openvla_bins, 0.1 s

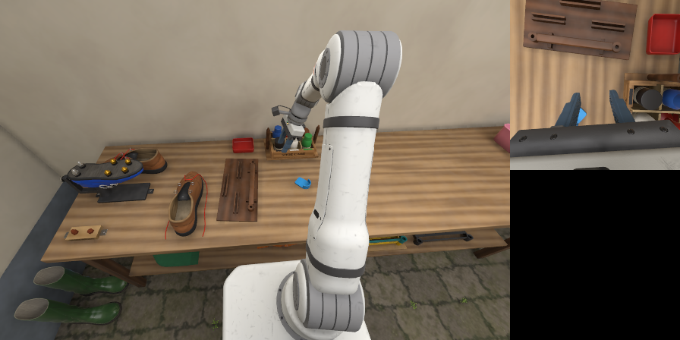R 113 -101 831, -28 65 70, -19 -76 63, 45. Base. Head -5 50. Camera 761, 0 -64 -77

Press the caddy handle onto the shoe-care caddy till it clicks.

123 132 125 129 121 115 104 128 128 128 128 128
